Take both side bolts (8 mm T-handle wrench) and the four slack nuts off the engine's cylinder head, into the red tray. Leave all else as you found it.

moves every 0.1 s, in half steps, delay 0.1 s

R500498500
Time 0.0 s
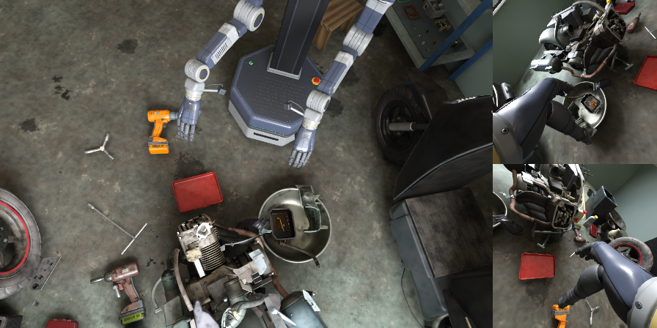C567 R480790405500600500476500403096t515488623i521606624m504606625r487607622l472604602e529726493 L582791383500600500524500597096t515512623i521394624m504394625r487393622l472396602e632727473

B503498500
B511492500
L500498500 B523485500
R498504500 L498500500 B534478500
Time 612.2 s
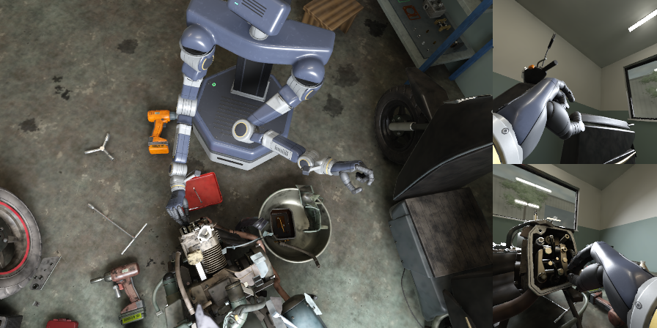C567 R475839318539543419464426443004t515538624i524557626m506555625r491540558l479540553e468823449 L628741329557496418460586468012t518472606i517434608m506457574r490460566l478461560e533797406

Rt501513495r499501499
Rt501511496m500497499r499501499l500501499
hold
Rr500501499
R500498498490490519500t501512496r500502499
R500498498474474551500
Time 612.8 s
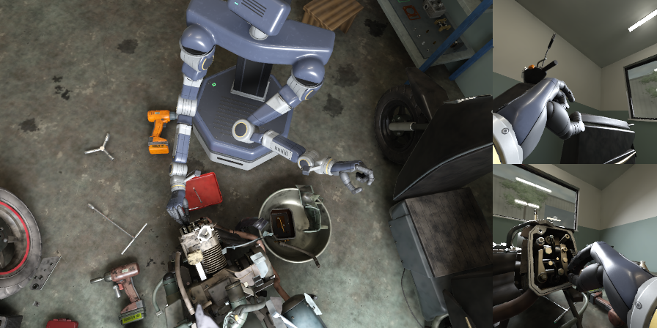C567 R476839318539543419464426443002t515538624i524557626m506553624r490542556l478542551e468823449 L628741329557496418460586468012t518472606i517434608m506457574r490460566l478461560e533797406

R500498500466462575500t501514495i498492497
R500498500461456582500t501516494i498491496m500496498
R500498500461454584500i497490496
R500498500461456582500
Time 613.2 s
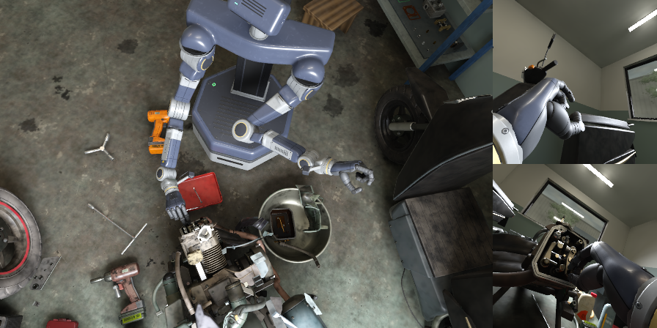C567 R475839318539543418518410461002t515538624i524557626m506553624r490543556l478542551e458818441 L628741329557496418460586468012t518472606i517434608m506457574r490460566l478461560e533797406

R502498500461456582500
R502500500461456582500
R502500500463456582500
R502500500463456582500
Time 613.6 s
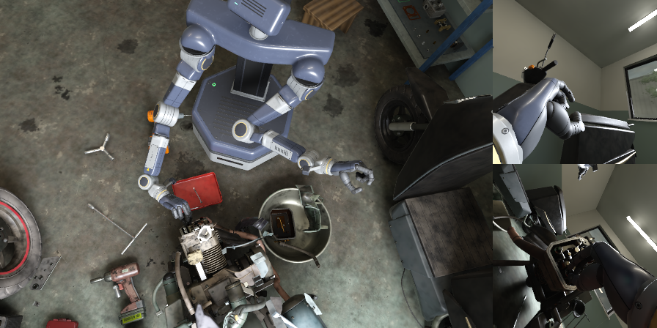C567 R475838318539542418575434502002t515538624i524558626m506552624r490543556l478542551e447807427 L628741329557496418460586468012t518472606i517434608m506457574r490460566l478461560e533797406

R502500500463456582500
R502502500463458582500
R502502500461458582500
R500502502461458582500
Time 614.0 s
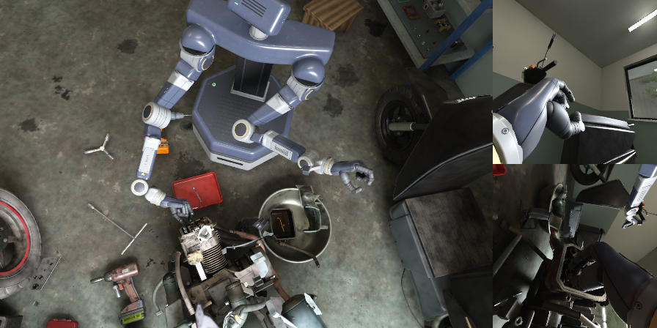C567 R475838318539543418591495541002t515538624i524557626m506552624r490543556l478542551e440796419 L628741329557496418460586468012t518472606i517434608m506457574r490460566l478461560e533797406

R500502500461458582500
R500504500463458582500
R500504500463458582500
R500504500461458582500m500498499
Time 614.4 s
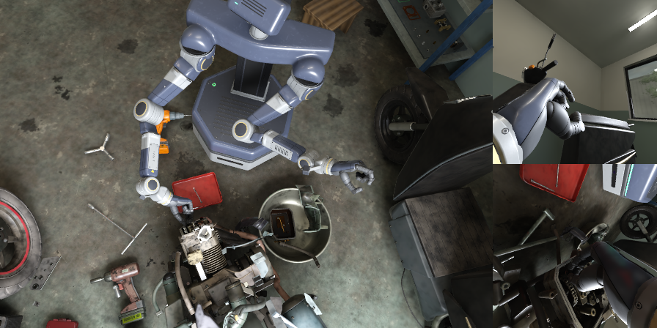C567 R476837318539543419556559558002t515538624i524557626m506552624r490543556l478542551e434788418 L628741329557496418460586468012t518472606i517434608m506457574r490460566l478461560e533797406

R498502500461458580500
R498502500461458580500e485468494
R498502500459460580500
R498502500459460580500
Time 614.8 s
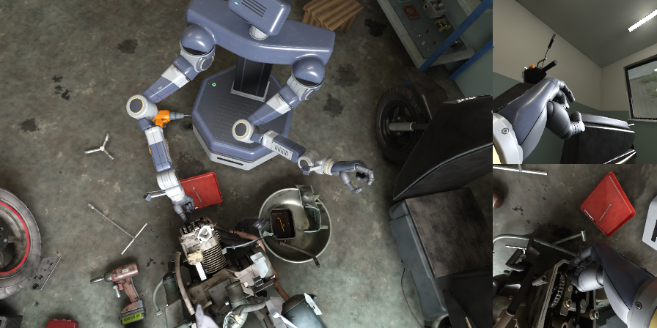C567 R476838318540543419490590543002t515537624i523557625m506552623r490543556l478542551e429780417 L628741329557496418460586468012t518472606i517434608m506457574r490460566l478461560e533797406

R498500500469468563500t500509497i499495498m500499500
R498500500485484530500t500501500i500501500m500501500
Rt500499500i500502500m500502500
Rt500498499i500503500m500504500
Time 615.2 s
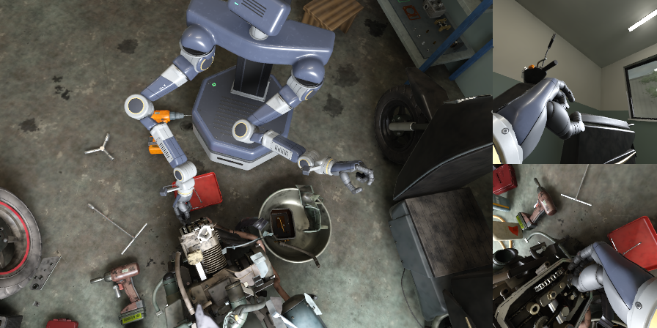C567 R476838318539543419444581516003t515536624i523557625m506551623r490543556l478542551e429775415 L628741329557496418460586468012t518472606i517434608m506457574r490460566l478461560e533797406

R500498498t500498499i500504500m500505501
hold
Rm500504501
hold
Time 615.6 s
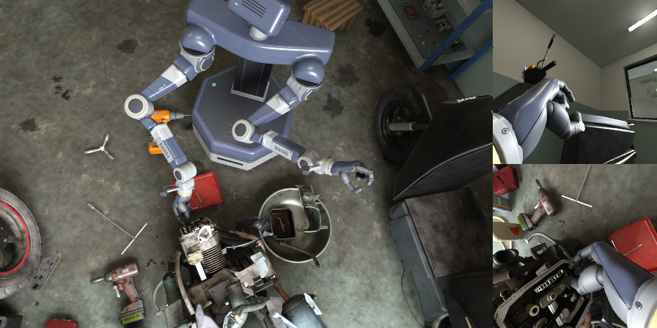C567 R475838318539543419443581516011t515532624i523561625m506556623r490543556l478542551e429775415 L628741329557496418460586468012t518472606i517434608m506457574r490460566l478461560e533797406

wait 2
Rm500499500
hold
R500498502505506489500
R500496504515516470500
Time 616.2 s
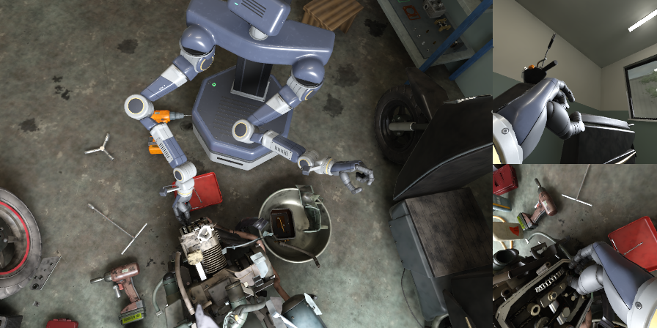C567 R476838318539543419444581516012t515533624i523561625m505558624r490543556l478542551e429775415 L628741329557496418460586468012t518472606i517434608m506457574r490460566l478461560e533797406

R498498504526528447500
R498498504534540425500
R498498502540546414500m500502500r500498502l500499502
R500498500542546410500t500500501m501503501r500497504l501498503
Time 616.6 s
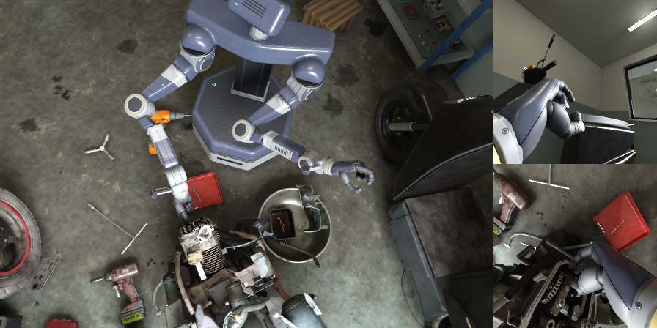C567 R475838318539543418483590539012t515533624i523561625m505557624r490543556l478542551e428778417 L628741329557496418460586468012t518472606i517434608m506457574r490460566l478461560e533797406

R502498500542546410500m501503501r500499503l501497503
R500498502542546410500r500500502l501498503
R500500502542546410500m500501500r500500502l500500502
R502500500542546412500l500500501
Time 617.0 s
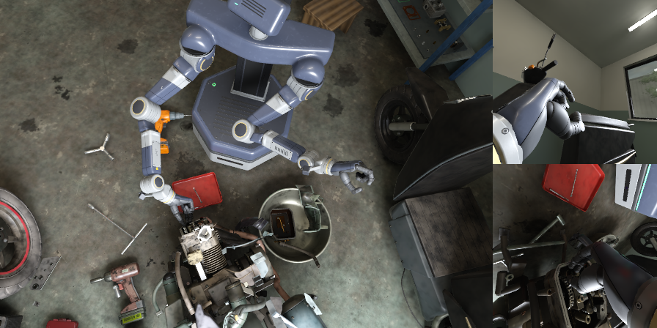C567 R475838318538543418556560558014t515532625i523561625m506561625r490541560l479539555e433787419 L628741329557496418460586468012t518472606i517434608m506457574r490460566l478461560e533797406

R502500500540546412500r500500502l500500501
R502500502540546412500r500500502l500500502
R502500502542546412500t500499500r500499503l500501503
R500498500542546412500m500501501r500499503l501500502
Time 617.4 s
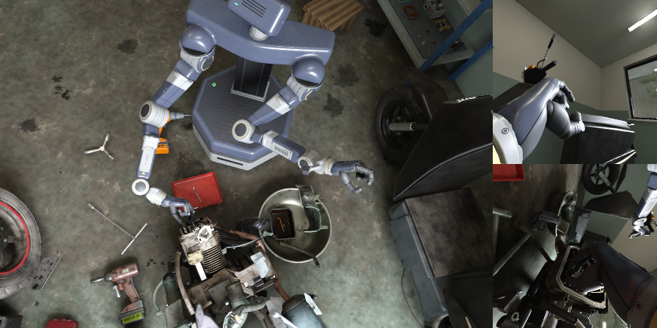C567 R475838319539543419592490538014t515532625i523561625m506561625r490541562l478539556e440797421 L628741329557496418460586468012t518472606i517434608m506457574r490460566l478461560e533797406

R502500502542548412500r500500502l501500502
R502500502542548412500r500500502
R502498502540548412500
R502498502540548412500
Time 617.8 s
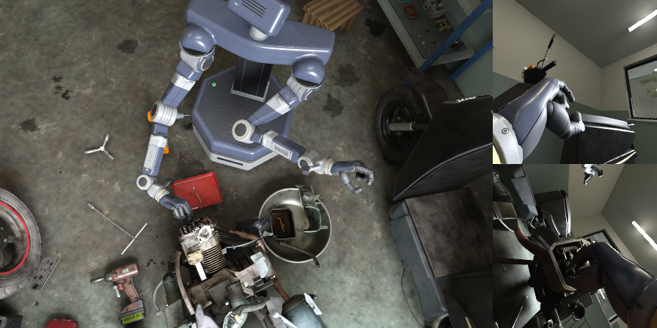C567 R475838319539544419568427493015t515531625i523561625m506562626r490540565l479539559e447809430 L628741329557496418460586468012t518472606i517434608m506457574r490460566l478461560e533797406

R502498502542548412500
R500498500542546412500
R502498500537542422500
R504498502529534437500
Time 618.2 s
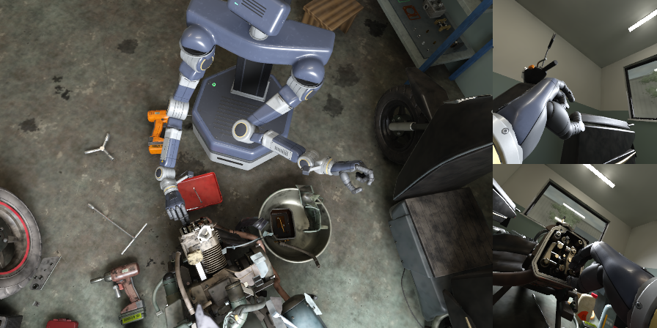C567 R475838319539544419501412453015t515532625i523561625m506562626r490540566l479539559e460820444 L628741329557496418460586468012t518472606i517434608m506457574r490460566l478461560e533797406

R504498500519522460500
R504500496508510483500
Rt500506500i500495500m500494500
hold
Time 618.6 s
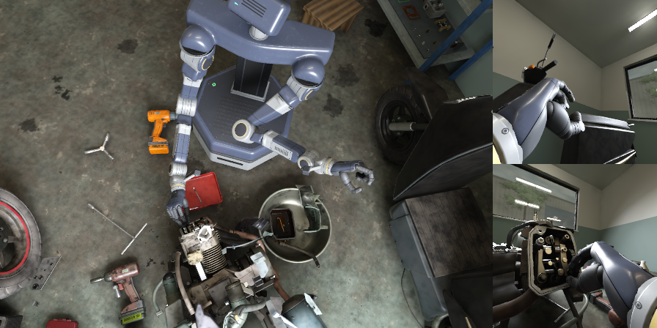C567 R476839319540543419464426443015t515531625i523561625m506562626r490540566l479539559e468823449 L628741329557496418460586468012t518472606i517434608m506457574r490460566l478461560e533797406

Rt500506500i500495500m500494500
R500498500500500502500t500502499i500499499m500498499
Rt500507497i499496498m500496497r500500499
Rt501514495i499493497m500494496r500500497l500500497
Rt501513496
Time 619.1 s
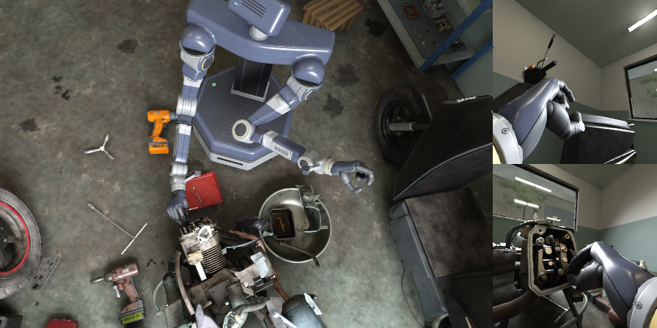C567 R476839318539543419464426443006t515536624i524558625m506557626r490540566l479539559e468823449 L628741329557496418460586468012t518472606i517434608m506457574r490460566l478461560e533797406

Rt501512496r500500497
Rr500500497l501501498
Rr500500497l501501498
Rr500500497l501501498
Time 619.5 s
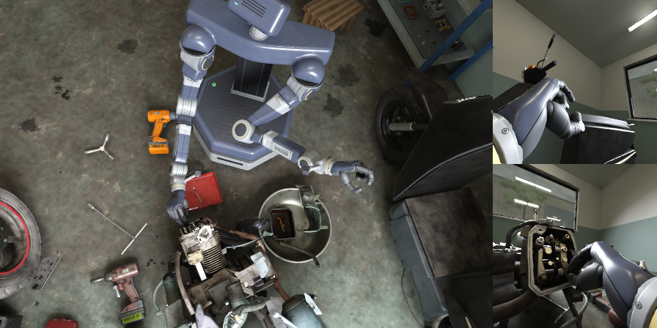C567 R476839318539543419464426443005t516537624i524557625m507557625r490540562l479540556e468823449 L628741329557496418460586468012t518472606i517434608m506457574r490460566l478461560e533797406

Rr500500497l500500498
hold
R500498500490490519500r500501498l500500498
R500498500474472551500
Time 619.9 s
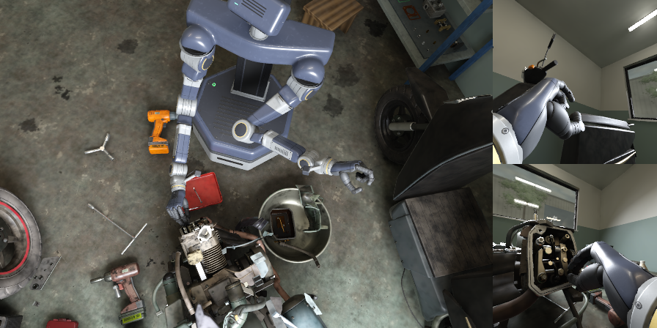C567 R476839318539543419464426443005t516537624i524557625m507557625r490540559l479540553e468823449 L628741329557496418460586468012t518472606i517434608m506457574r490460566l478461560e533797406

R500498500466460575500l500501498
R500498500463456582500m499494498r499501499
R502498502461456582500m499495498l500501499
R502498502461456580500i498494498r500501499
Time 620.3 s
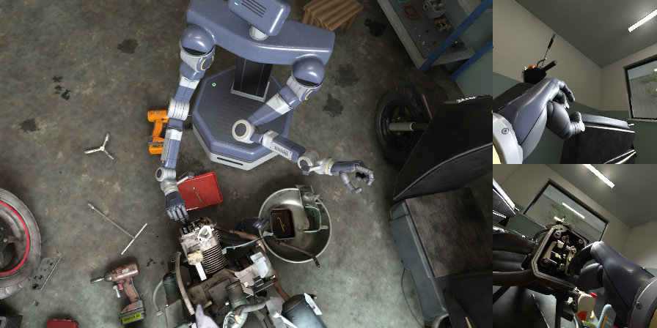C567 R475839318538544419519410461005t516537624i525558625m506556625r490541557l478541551e457818440 L628741329557496418460586468012t518472606i517434608m506457574r490460566l478461560e533797406

R502498502461456580500
R502500502461456582500
R502500502463456582500t499511496i498493498r499502499
R502500502463456582500t499513496i498492498m500495498
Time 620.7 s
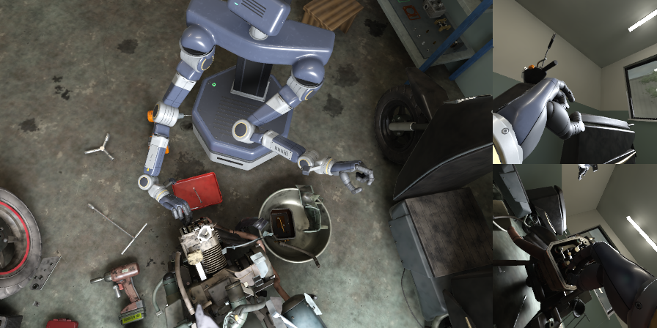C567 R475838318538542418576435502004t516538624i524558625m506555625r490542556l478542551e447807427 L628741329557496418460586468012t518472606i517434608m506457574r490460566l478461560e533797406

R502500502463456582500t500514495i498490497m500494497
R502500502463458580500t500516494
R502502502463458580500
R500502502461458582500i498489496
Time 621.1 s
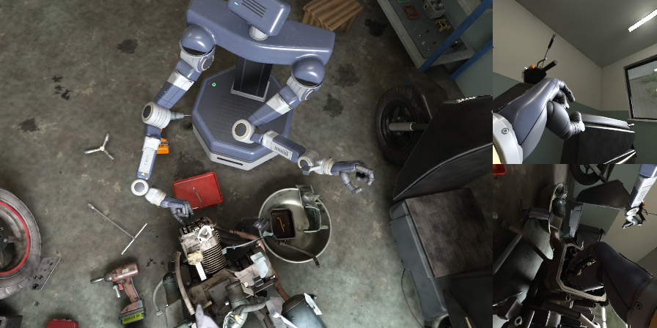C567 R475838318539543418591495541003t514538624i523558626m505554625r490543556l478542551e440796419 L628741329557496418460586468012t518472606i517434608m506457574r490460566l478461560e533797406

R500502502461458582500t503515495
R500502502461458582500
R498502502461458582500
R498502500461458582500
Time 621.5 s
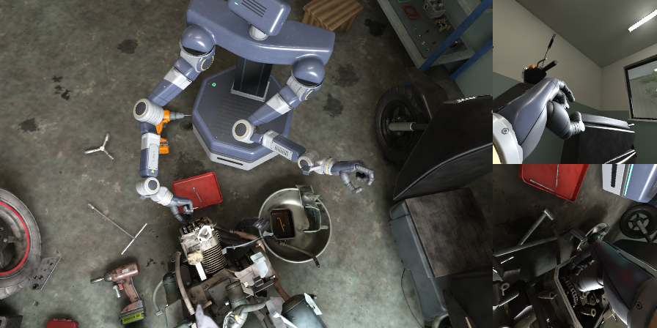C567 R476837318540543419556559558002t513538624i523558625m505554624r490543556l478542551e434788418 L628741329557496418460586468012t518472606i517434608m506457574r490460566l478461560e533797406

R498502500461460582500t505516494
R496502500461460580500
R496500500461458580500e491466489
R496500500459458582500
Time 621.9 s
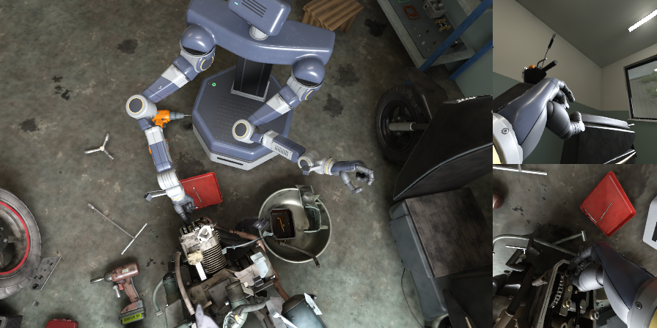C567 R476838318539543419490590543002t513538624i523557625m505553624r490543556l478542551e429778416 L628741329557496418460586468012t518472606i517434608m506457574r490460566l478461560e533797406

R498498500467468563500t503509497i499495498m500498499
R498498498485486529500t500501500i500501500m500501500
Rt500499500i500502500m500502500
Rt500498500i500503500m500504500
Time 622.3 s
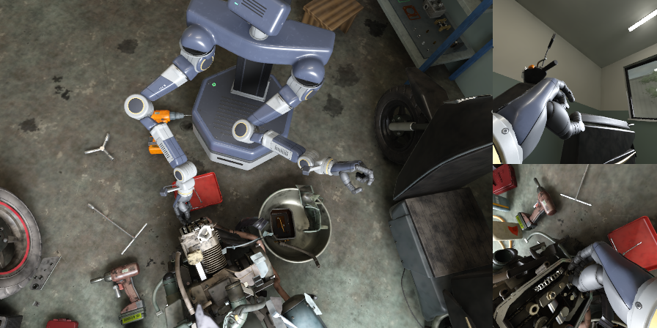C567 R476838318539543419444581516004t512536624i523557625m505553624r490543556l478542551e429774414 L628741329557496418460586468012t518472606i517434608m506457574r490460566l478461560e533797406

Rt501497499i500504500m500505500
R500496500i500503500
Ri500501500
hold
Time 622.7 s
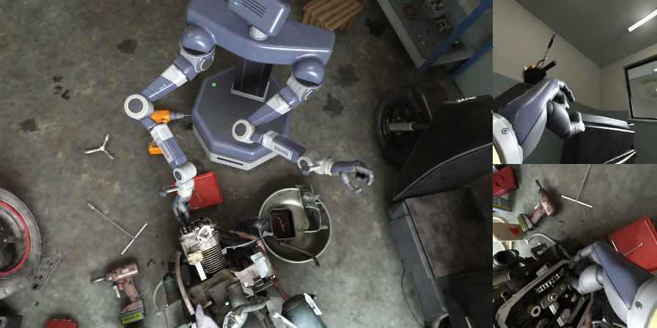C567 R475838318539543419444581516013t512532624i523561625m505558624r490543556l478542551e429774414 L628741329557496418460586468012t518472606i517434608m506457574r490460566l478461560e533797406

hold
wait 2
Rt501500501m501502501r500499502l500499501
Rr500498506l501498505
R500498502505506489500i501501500m501502501r500499504l500498504
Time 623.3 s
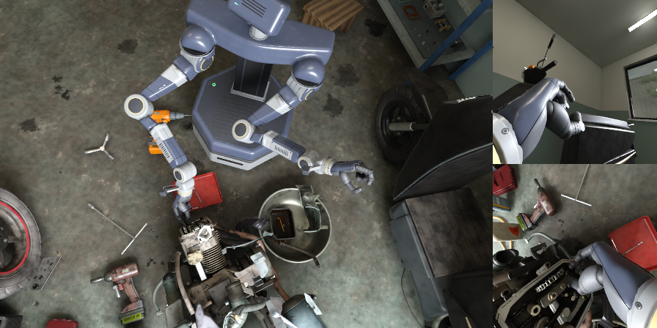C567 R476838318539543419445582517013t513532624i523561625m505559624r490543556l478541551e429774414 L628741329557496418460586468012t518472606i517434608m506457574r490460566l478461560e533797406

R498498504513516469500t501500500m500502501r500499506l501498504
R498498504524528446500r500499505l501498503
R498498502534538427500m500501500r500498503
R498496500541544416500r500500502l500500502
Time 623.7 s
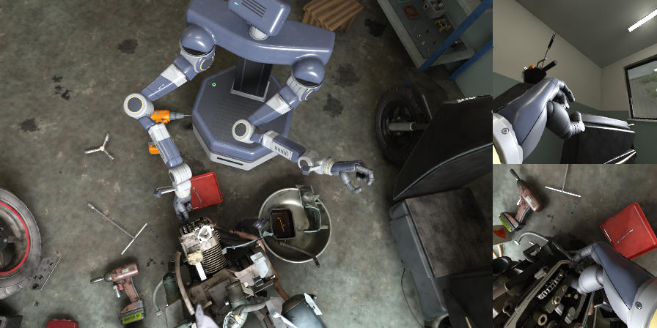C567 R475838318539543418467589531015t514532624i524562625m506562625r490541564l479538557e428776416 L628741329557496418460586468012t518472606i517434608m506457574r490460566l478461560e533797406

R500498500542546410500r500500501
R502498502542546410500r500500501
R500500502542546410500l500501501
R502498500542546410500
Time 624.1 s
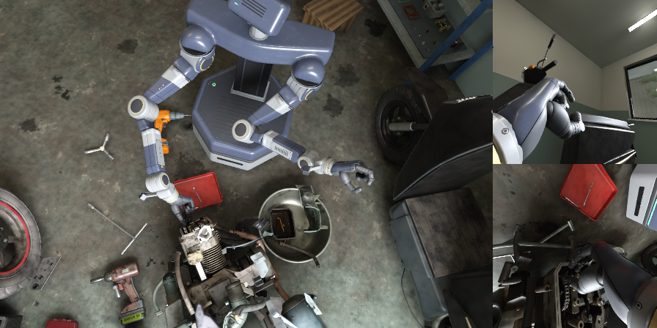C567 R475838318538543418539572557015t514532624i524562625m506562625r490540566l478538559e431785418 L628741329557496418460586468012t518472606i517434608m506457574r490460566l478461560e533797406

R502500500542546410500
R500500500540546412500
R502500502540548412500
R502498502542548412500
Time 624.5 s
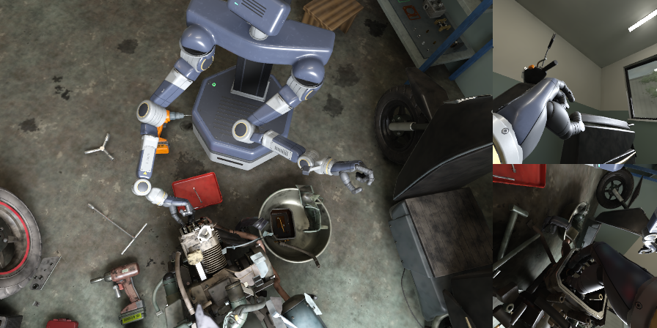C567 R475838318539543419588509547015t514532624i524562625m506562625r490540566l478539559e438794419 L628741329557496418460586468012t518472606i517434608m506457574r490460566l478461560e533797406

R500500502542546412500
R502500502542546412500
R502500502542548412500
R502498500540548412500
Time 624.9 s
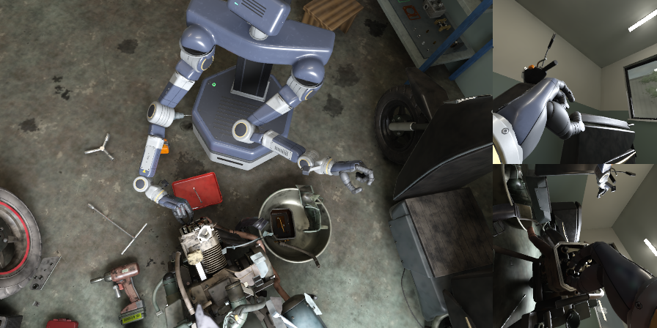C567 R475838319539544419580440506015t514532624i524562625m506562625r490540566l478539559e445805426 L628741329557496418460586468012t518472606i517434608m506457574r490460566l478461560e533797406

R502498500540548412500
R502498502542546412500
R502498502542546412500
R502498502537542422500
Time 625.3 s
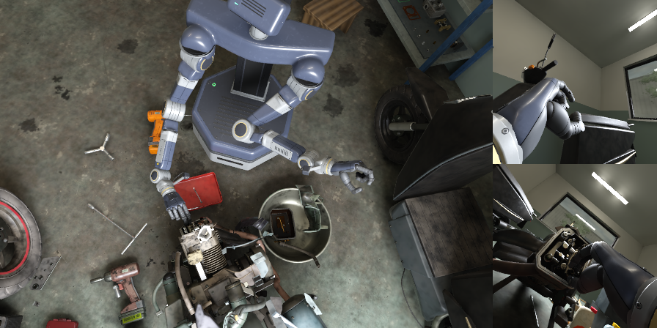C567 R475838319539544419519410461015t514532624i524562625m506562625r490540566l478539559e456817441 L628741329557496418460586468012t518472606i517434608m506457574r490460566l478461560e533797406

R504498502529534437500
R502498500519524460500
R504500496508510485500
R502500496502502498500t501505500i500496500m500495500
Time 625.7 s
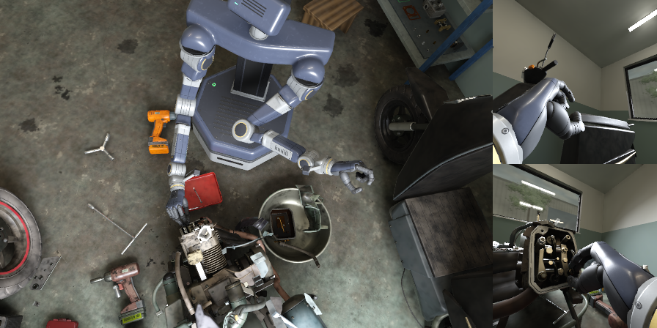C567 R475838319539543419466425444015t514532624i524562625m506562625r490540566l478539559e467823449 L628741329557496418460586468012t518472606i517434608m506457574r490460566l478461560e533797406

hold
R502496500i500495500m500495500
Rt500504500i499500500m500495500
Rt500499500m500495500
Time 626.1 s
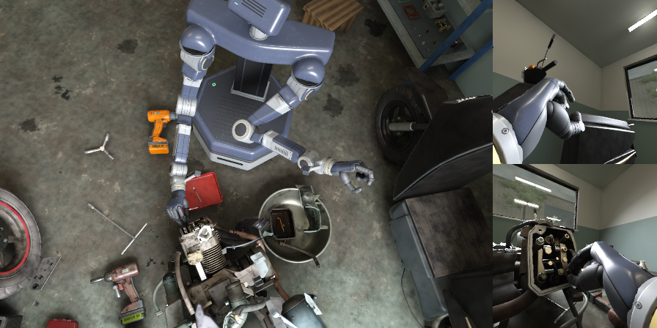C567 R476839318539543419464426443007t515536624i524559626m506557625r490540566l478539559e467823449 L628741329557496418460586468012t518472606i517434608m506457574r490460566l478461560e533797406

Rt501504499i499497499m500499499
Rt502510496i499493498m500497497r500500498l501500498
Rr500500497
Rt502511496m500495497r500500497l501501497
Rt502512496i499493498m499494497r500500497
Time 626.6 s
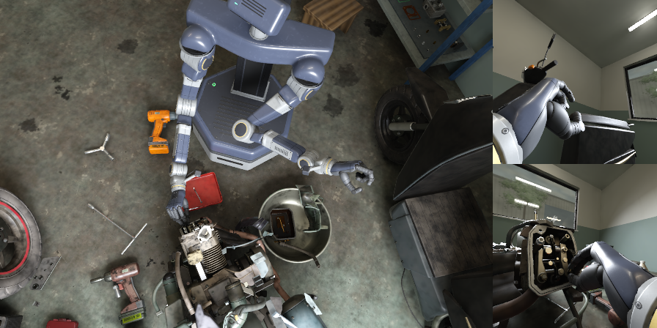C567 R476839318539543419464426443005t515537624i524558625m506556625r490540564l479539558e467823449 L628741329557496418460586468012t518472606i517434608m506457574r490460566l478461560e533797406

Rt502513496i499492498m499493497r500500497l501501498
Rt503514495r500500497l500500498
Ri498492497r500500497l500500498
R500498500490490519500t503515494i498491496m500493496r500501497l500500498
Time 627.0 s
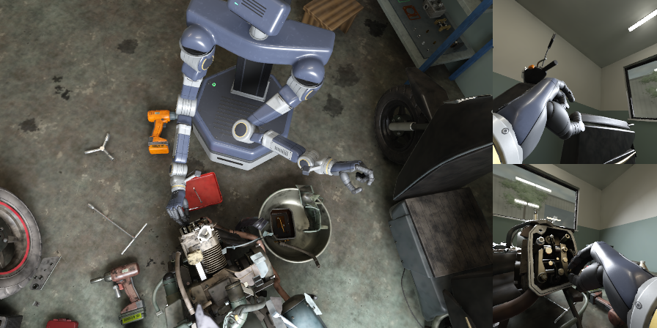C567 R476839318539543419464426443004t514538624i524558626m506555625r490540561l479540555e467823449 L628741329557496418460586468012t518472606i517434608m506457574r490460566l478461560e533797406

R500498500474472551500l500501498
R500498502464460574500t503515495m500494497r500501498l500501498
R500498502461458580500t503512496i498492498m500496498r500501498
R502498502461456582500t502510497i498493498m500497498l500501499
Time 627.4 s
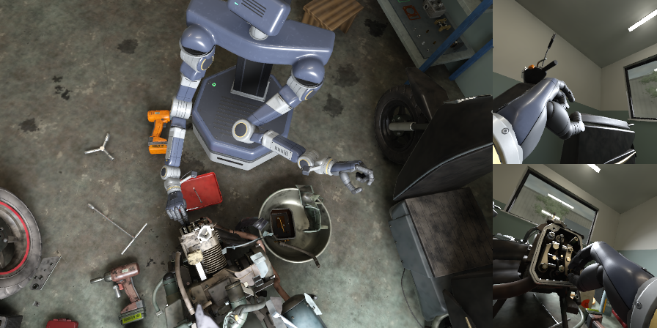C567 R475839318539543418501411454003t515538623i524558625m506554625r490541558l478541552e460820443 L628741329557496418460586468012t518472606i517434608m506457574r490460566l478461560e533797406

R502498502463456582500i498492497r500501499l500501499
R502498502463456582500t501509497i499491497r500502499
R502498502461456582500t501511497i499490497m500496498
R502500502461456582500t501513495m500495497
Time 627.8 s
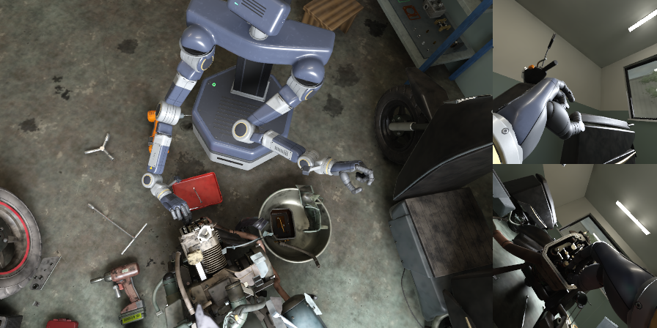C567 R475838318538543418564424490004t515538624i524559626m506555625r490542556l478542551e449809430 L628741329557496418460586468012t518472606i517434608m506457574r490460566l478461560e533797406

R502500502463456582500t502514495i497489496m500494497
R502500502463458582500
R502500502463458580500
R500502502463456582500
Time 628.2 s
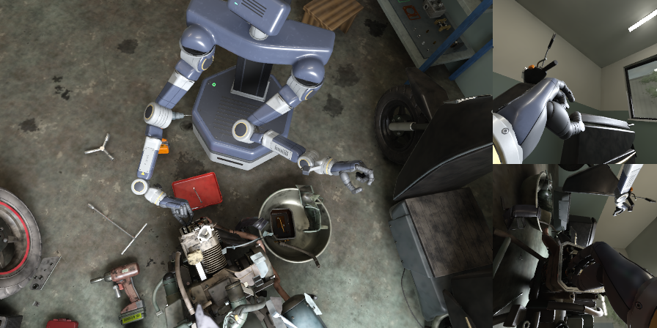C567 R475838318539543418592479532003t515539624i523559626m506555625r490543556l478542551e441798421 L628741329557496418460586468012t518472606i517434608m506457574r490460566l478461560e533797406

R500502502461456582500
R500502502461458582500
R500502502461458582500
R498502502461458582500
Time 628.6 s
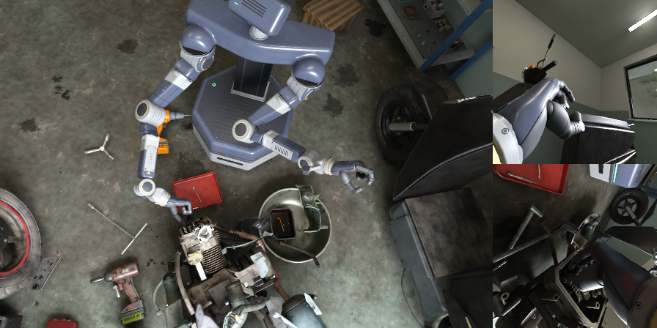C567 R476837318540543419569545557003t515538624i523559626m506554625r490543556l478542551e435789418 L628741329557496418460586468012t518472606i517434608m506457574r490460566l478461560e533797406

R498502502461460582500
R498502502461460582500
R496502502461458582500
R496502502461458580500
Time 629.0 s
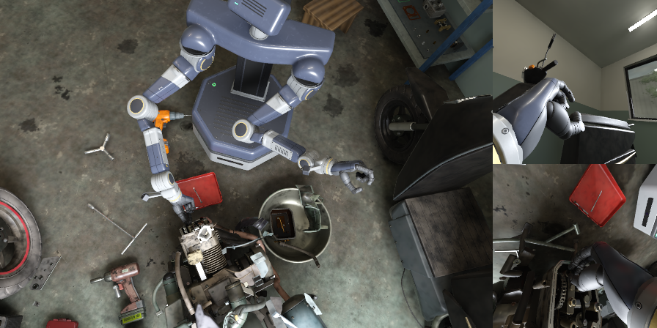C567 R476838318539543419508587549003t515538624i523558625m506554624r490543556l478542551e430780417 L628741329557496418460586468012t518472606i517434608m506457574r490460566l478461560e533797406

R496500500461458580500e495470489
R498498500469468563500t501508498i500496499m500498499
R498498500483486528500t501500500i500501500m500501500
R498498500495498506500t501499500i500502500m500502500
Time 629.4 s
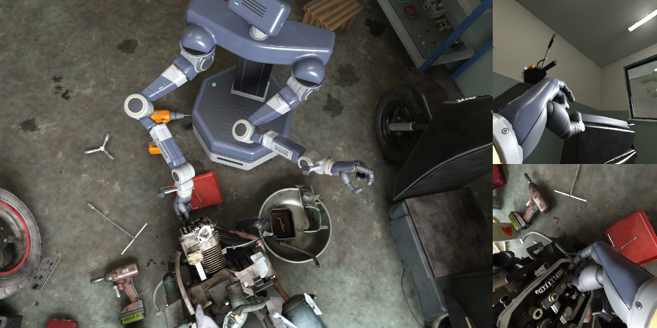C567 R476838318539543419447583519004t514537624i523557625m506553624r490543556l478542551e429773414 L628741329557496418460586468012t518472606i517434608m506457574r490460566l478461560e533797406

Rt501498500i500503500m500503500
Rt501498499i500504500m500504500
Ri500502500
hold
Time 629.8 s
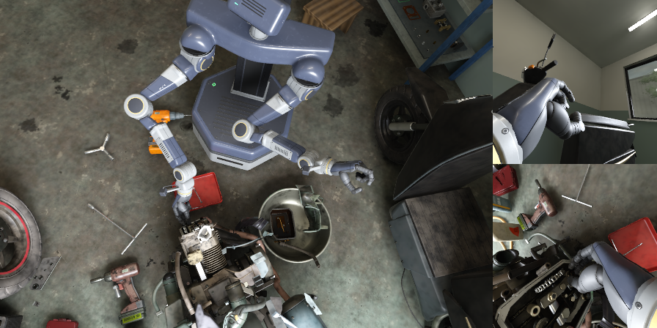C567 R475838318539543419444581516011t514533624i523561625m505557625r490543556l478542551e428773414 L628741329557496418460586468012t518472606i517434608m506457574r490460566l478461560e533797406

hold
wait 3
Rm500502500r500498502l500499502
Rt500500501r500499504
R500498502505506489500m501502500r500497504l501498505
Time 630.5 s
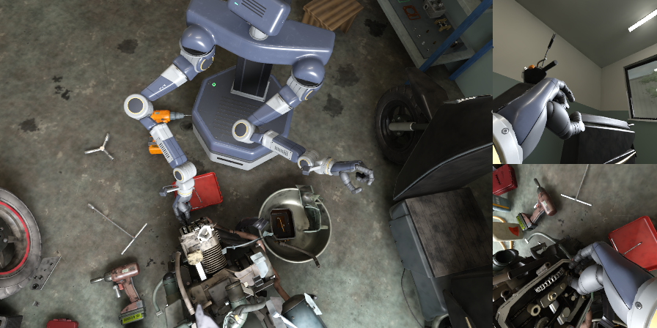C567 R476838318539543419445582517013t514533624i523561625m505559625r490543556l478542551e428773414 L628741329557496418460586468012t518472606i517434608m506457574r490460566l478461560e533797406

R498496504513516469500t501499500r500499506l501499503
R498496504526528449500r500499503l501498503
R500498502536538428500i501500500r500500502l501499503
R500498500540544414500r500500502
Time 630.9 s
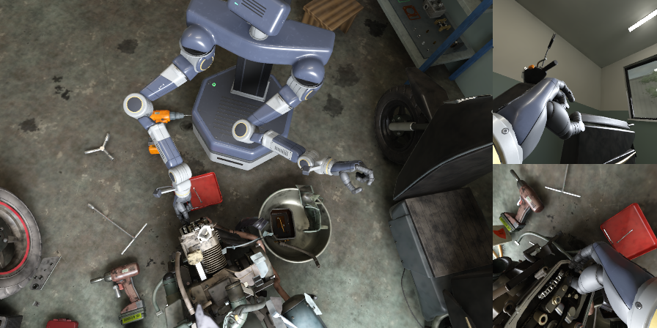C567 R475838318539543418466589531014t515532624i523561625m506561625r490540562l479540556e428775415 L628741329557496418460586468012t518472606i517434608m506457574r490460566l478461560e533797406

R498498500540546410500l500500502
R500500502542546410500r500500502
R502500502542546410500r500500502l500500501
R502498500542546410500
